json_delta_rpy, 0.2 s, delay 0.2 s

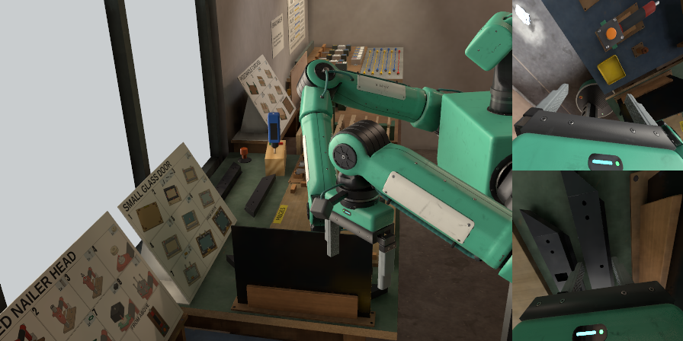R 473 64 9, 0 0 -100, 25 97 0, 54. L 462 421 308, -1 0 -100, 56 -83 0, 110. Base. Camera 602 1172 821, 2 -91 -41, -100 0 -6

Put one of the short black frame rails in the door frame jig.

{"right": {"position": {"x": -0.3, "y": 0.3, "z": -0.1}, "grip": 0.13}}
